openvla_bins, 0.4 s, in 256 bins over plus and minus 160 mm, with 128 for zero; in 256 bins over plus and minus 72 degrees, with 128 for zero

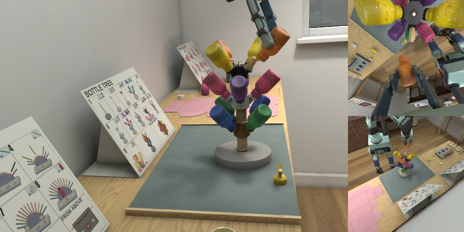R 239 -189 871, 31 94 -13, 67 -12 73, 43. Base. Camera 458, -8 -96 -28

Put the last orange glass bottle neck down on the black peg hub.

119 117 155 136 153 124 60 128 128 128
